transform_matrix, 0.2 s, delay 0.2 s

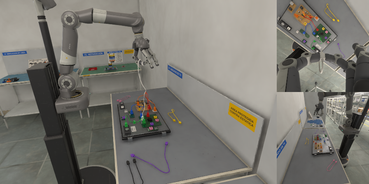R 565 -58 492, 9 -2 -100, 61 -79 7, 9, tips 0 -18 157, 30 96 176, 0 14 160, -30 96 176. Base. Camera 302 -1188 739, 18 92 -36, 98 -21 -6
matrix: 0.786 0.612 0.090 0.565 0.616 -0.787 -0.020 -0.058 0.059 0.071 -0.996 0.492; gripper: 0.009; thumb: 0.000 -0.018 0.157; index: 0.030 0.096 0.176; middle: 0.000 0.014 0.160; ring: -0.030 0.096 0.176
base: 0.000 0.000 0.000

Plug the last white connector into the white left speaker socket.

matrix: 0.526 0.849 0.053 0.514 0.851 -0.525 -0.024 0.004 0.008 0.057 -0.998 0.495; gripper: 0.000; thumb: 0.000 0.003 0.143; index: 0.030 0.095 0.176; middle: 0.000 -0.021 0.134; ring: -0.030 0.095 0.176
